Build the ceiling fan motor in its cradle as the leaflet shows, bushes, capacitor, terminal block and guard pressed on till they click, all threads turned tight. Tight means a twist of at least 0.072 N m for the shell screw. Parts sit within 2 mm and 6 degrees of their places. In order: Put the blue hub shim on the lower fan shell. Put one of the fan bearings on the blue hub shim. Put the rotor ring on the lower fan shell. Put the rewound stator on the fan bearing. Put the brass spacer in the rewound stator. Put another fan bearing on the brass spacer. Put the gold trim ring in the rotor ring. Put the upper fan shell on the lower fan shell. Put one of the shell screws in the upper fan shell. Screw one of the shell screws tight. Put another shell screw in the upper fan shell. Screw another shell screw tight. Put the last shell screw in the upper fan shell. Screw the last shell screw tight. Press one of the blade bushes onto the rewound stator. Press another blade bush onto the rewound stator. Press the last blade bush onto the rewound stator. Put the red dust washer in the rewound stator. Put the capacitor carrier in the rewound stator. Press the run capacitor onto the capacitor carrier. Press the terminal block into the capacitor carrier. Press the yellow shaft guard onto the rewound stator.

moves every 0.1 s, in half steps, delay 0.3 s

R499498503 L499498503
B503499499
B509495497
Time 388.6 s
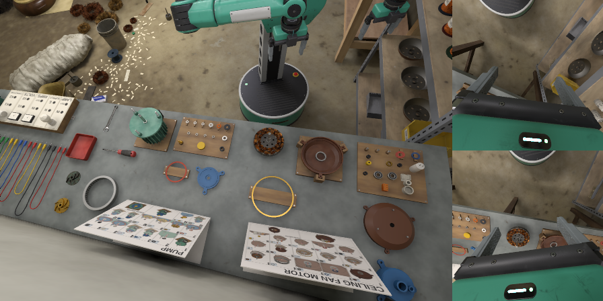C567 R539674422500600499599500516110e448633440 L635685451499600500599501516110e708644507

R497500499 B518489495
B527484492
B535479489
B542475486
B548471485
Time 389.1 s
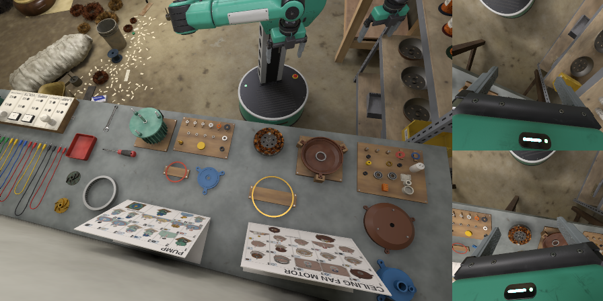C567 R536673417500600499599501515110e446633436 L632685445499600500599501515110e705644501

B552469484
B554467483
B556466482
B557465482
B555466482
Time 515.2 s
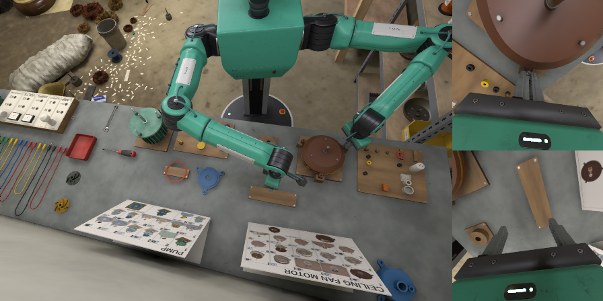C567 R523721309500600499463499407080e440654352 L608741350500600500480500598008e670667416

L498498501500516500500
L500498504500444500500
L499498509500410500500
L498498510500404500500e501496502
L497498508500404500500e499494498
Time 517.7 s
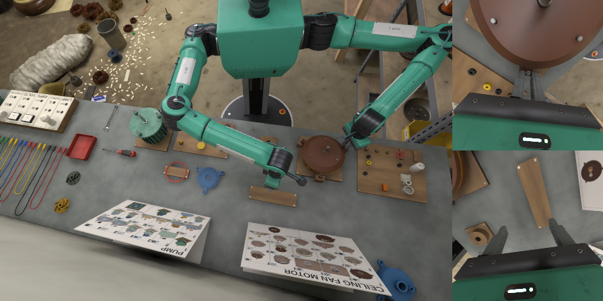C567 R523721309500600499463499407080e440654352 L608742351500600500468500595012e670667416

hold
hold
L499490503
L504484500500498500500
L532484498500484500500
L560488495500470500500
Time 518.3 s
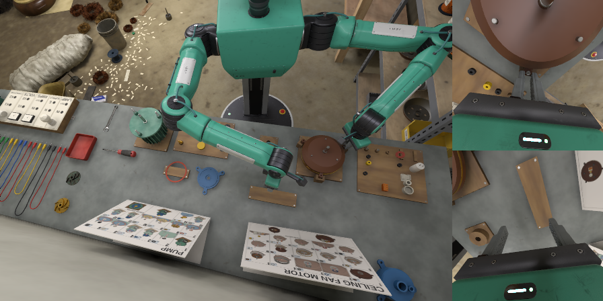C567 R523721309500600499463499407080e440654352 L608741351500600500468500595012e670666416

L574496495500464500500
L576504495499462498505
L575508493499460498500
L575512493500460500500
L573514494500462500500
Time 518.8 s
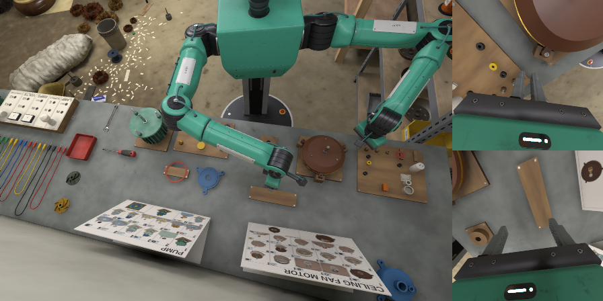C567 R523721309500600499463499407080e440654352 L624739349499600500445500583017e673668426

L569516493499464498500
L552518496499476498500
L536518498499488498500
L517510499
hold
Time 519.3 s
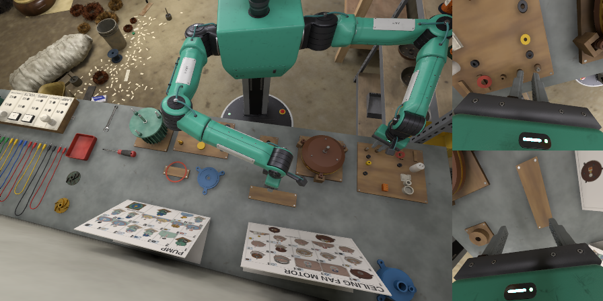C567 R523721309500600499463499407080e440654352 L643744347499600500421500561017e674671433

hold
hold
hold
hold
hold
L496496502
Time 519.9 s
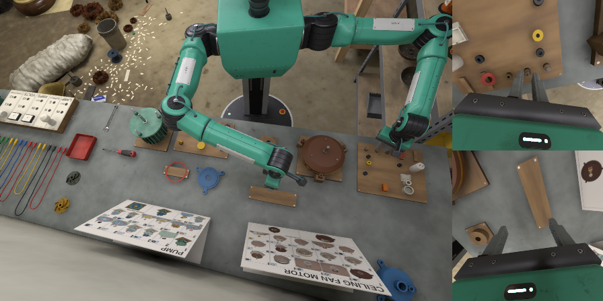C567 R523721309500600499463499407080e440654352 L645746347500600500420500560017e674671433

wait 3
L499510503501500502500
L499522503
L499522503
L498514501
L499506503
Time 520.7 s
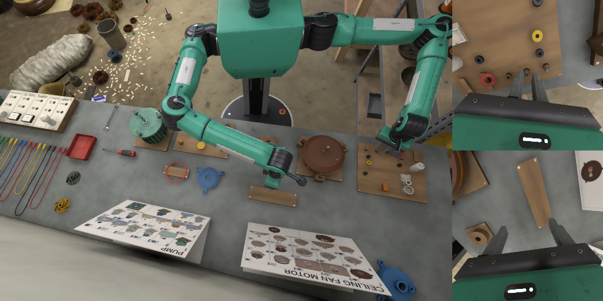C567 R523721309500600499463499407080e440654352 L645747347499600500420499560017e674671432

L499502503
hold
hold
L498496501500500500483
hold
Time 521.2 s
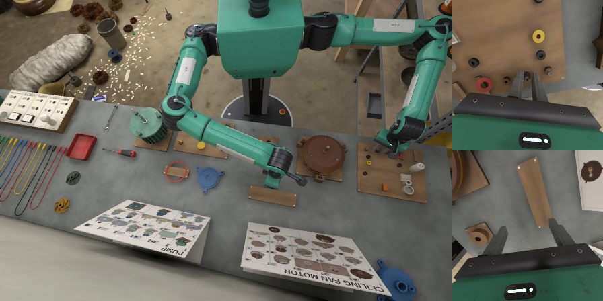C567 R523721309500600499463499407080e440654352 L645751347499600500420499560017e674671432

hold
hold
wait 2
L498480501
L493460499
L467444488499494498500
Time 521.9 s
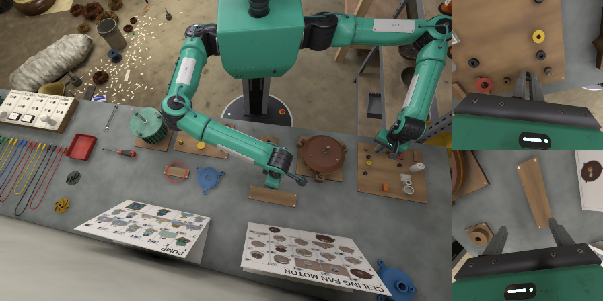C567 R523721309500600499463499407080e440654352 L645751347499600500420499560008e674671432

Re504504500 L435436475499488498500e490478454
L416440465500484500500
L410446461500482500500
L406456461500482500500
L405460459500482500500
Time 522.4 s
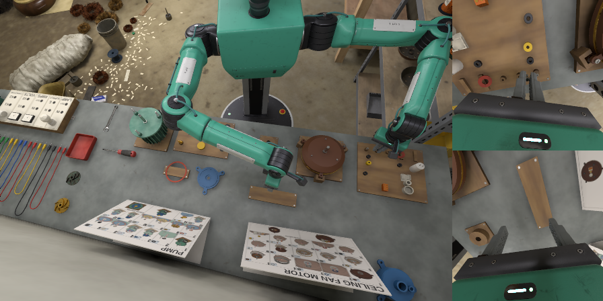C567 R523721309500600499463499407080e440654352 L633737341499600499415500553008e673667424

L403464460500482500500
L401468459500482500500e455468412
L400474457500480500500
L400480457498480501500
L398490458498482501500
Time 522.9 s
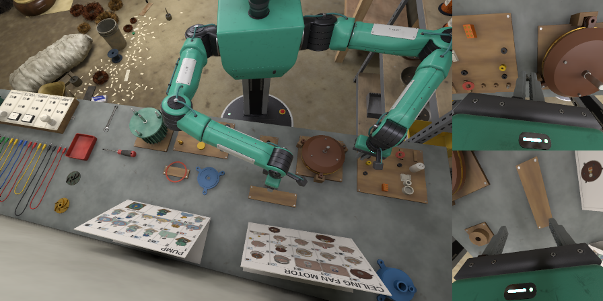C567 R523721309500600499463499407080e440654352 L607727330500600500407500538008e664660402

L401502459498484501500
L414530464500486500500e438498428
L432554472500490500500
L462550486
L488532498
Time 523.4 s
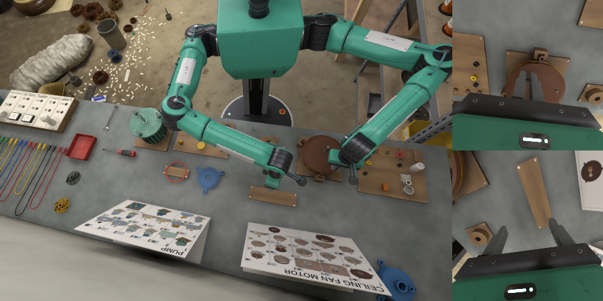C567 R523721309500600499463499407080e440654352 L583726318500600500403500523008e651656384

L502514504
hold
hold
hold
L494504502
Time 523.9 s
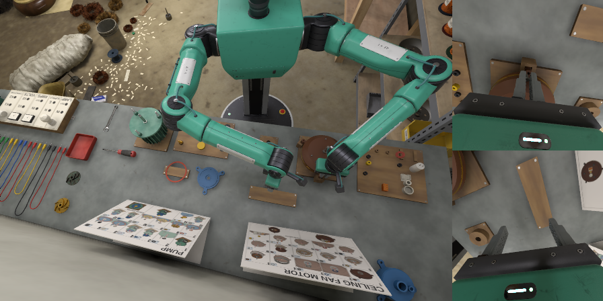C567 R523721309500600499463499407080e441654352 L577736315500600500402500520008e644659376

L491508504
L493506503
hold
L499500503
L499502503
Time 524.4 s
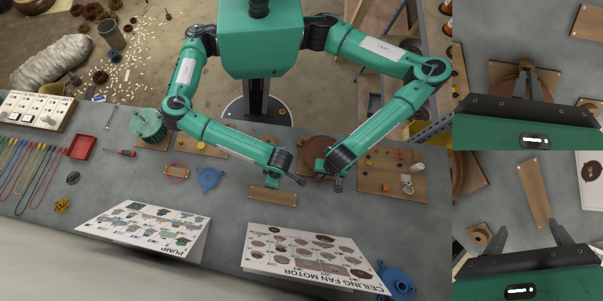C567 R523721309500600499463499407080e440654352 L575737315500600500402500520008e643660375

L499504503
L499506503
L499508503
L499508503
L498506501
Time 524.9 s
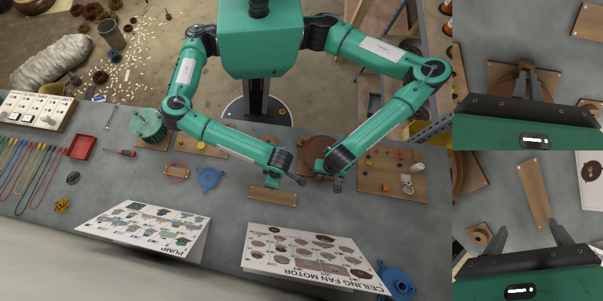C567 R523721309500600499463499407080e441654352 L576739316500600500402500520008e643660375

L498504501
L499502503
L499502503500508500500
L493500503500546500500
L492500506500586500500e497500497
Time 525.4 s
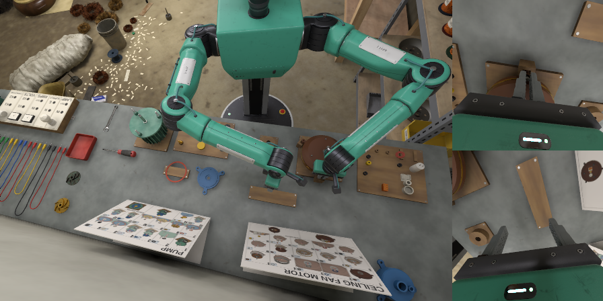C567 R523721309500600499463499407080e441654352 L576741315500600500402500520008e643661375

L492500506500604500500
L492500506501594502510
L495500504501518502504
L499500503501436502500
L502496499500400500500e497496497
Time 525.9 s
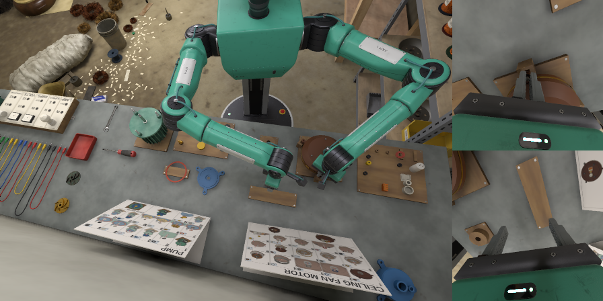C567 R523721309500600499463499407080e440654352 L575741316500600500438500578016e643662375

L503496497500402500500
L501496497498438501500
L499498503500478500500
L499498503
hold
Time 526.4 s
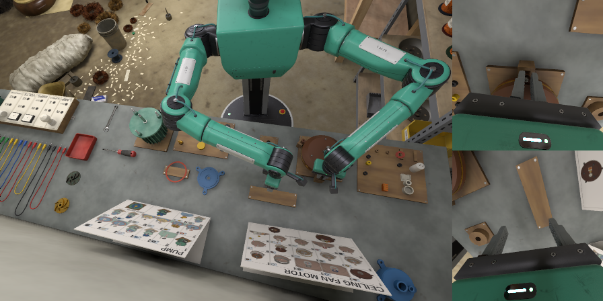C567 R523721309500600499463499407080e440654352 L576741315499600500402499522012e643661375

L499498503499494498500
L502498504499454498500
L505498502500414500500e500498500
L507498501498396501500
L505498502500406500495
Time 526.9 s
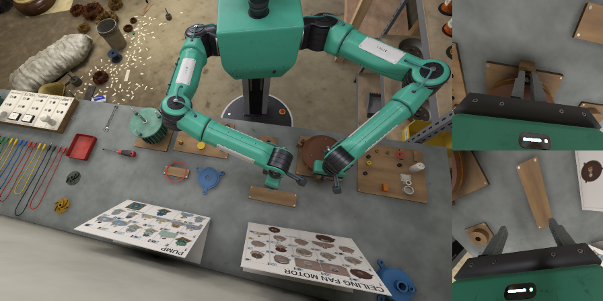C567 R523721309500600499463499407080e441654352 L576741315500600500400500506012e643661375

L499498503500484500500e497500497
L494496500500564500500
L492496501500602500500
L492496501500608500500e493500494
L491496504500608500497
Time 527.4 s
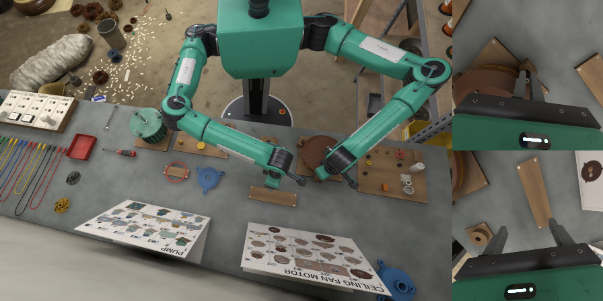C567 R523721309500600499463499407080e441654352 L577741315500600500407500464008e643661375

L492496506500608500500
L492496506500608500500
L494496507500592500504
L497496503498516501500e497498497
L502496499500436500500
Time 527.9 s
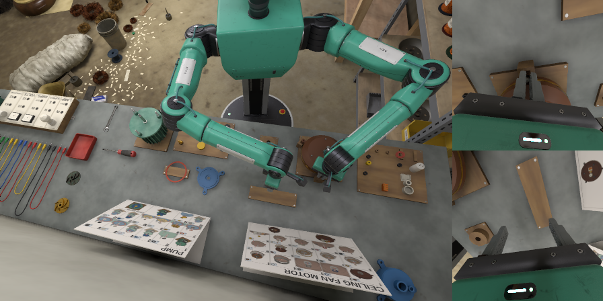C567 R523721309500600499463499407080e440654352 L575741316500600500427500568008e643662375

L504498498500398500500
L504500498500392500500
L504498500500392500500e497498497
L505498502500392500500
L505498502498392501500e497494499
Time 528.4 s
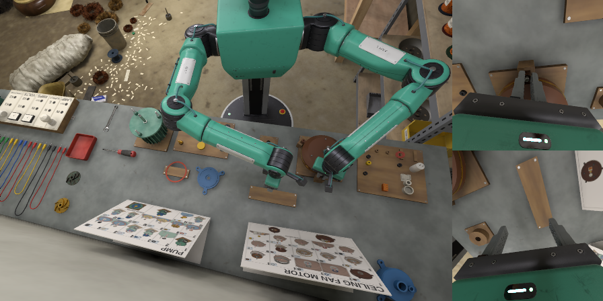C567 R523721309500600499463499407080e441654352 L576741315500600500404500528012e643662375

L504498505500406500495
L499496503500482500500
L494496500500566500500
L492496501499602498500
L492496501500608500497e492504492
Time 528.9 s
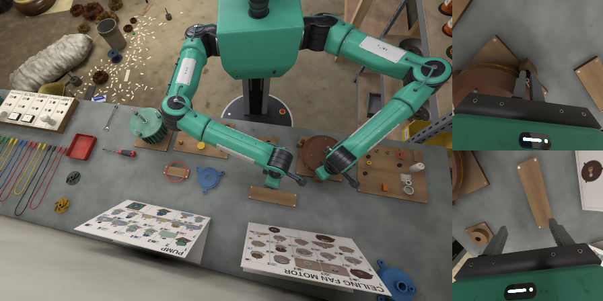C567 R523721309500600499463499407080e441654352 L577741315499600500410499456008e643661376

L493496503500608500500e493500494
L491496504500608500500e497500497
L492496506500608500500e496506495
L493496505500592500504e499504498
L497496503500516500500e497500497
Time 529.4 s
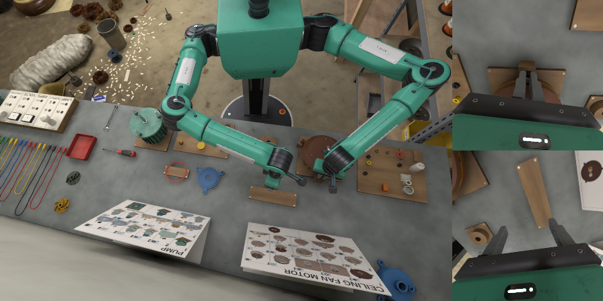C567 R523721309500600499463499407080e440654352 L576741315500600500410500543008e643661375

L500496500500436500500
L504498498500400500500
L506498498500392500500
L506498500500392500500e500498500
L505498502498390501500
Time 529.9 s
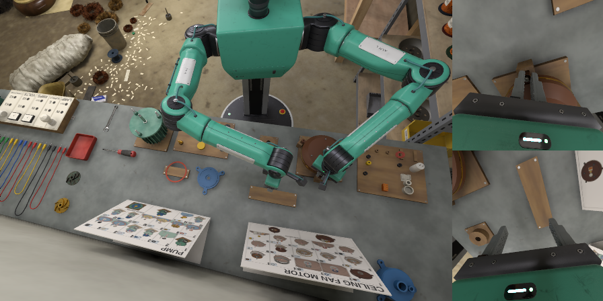C567 R523721309500600499463499407080e440654352 L575741316500600500417500556012e643661375

L503498503498392501500
L504498505500408500495e497498497
L501498502502482499500
L494498500500564500500
L492498501499602498500e493500494
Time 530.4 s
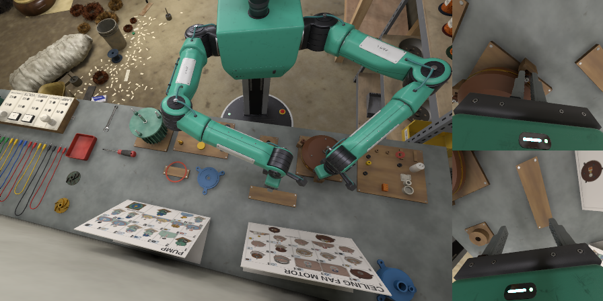C567 R523721309500600499463499407080e441654352 L577741315499600500412499453009e644661376

L492498501499608498497
L491498504500608500500
L491498504500608500500
L492498506500608500500e496506495
L493498505500594500504e497500497
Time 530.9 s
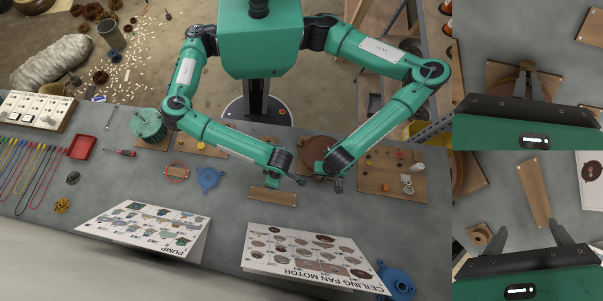C567 R523721309500600499463499407080e440654352 L576741315500600500406500533008e643661375

L497498503501518502500
L502496499501436502500
L506496498500398500500
L504498498500398500500e497496497
L500498500500438500500
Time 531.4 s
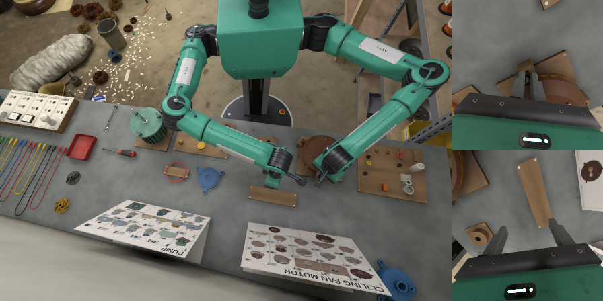C567 R523721309500600499463499407080e440654352 L575741316499600500423500564012e643662375

L499498503499478498500
hold
hold
L503496501500456500500
L504498500500410500500
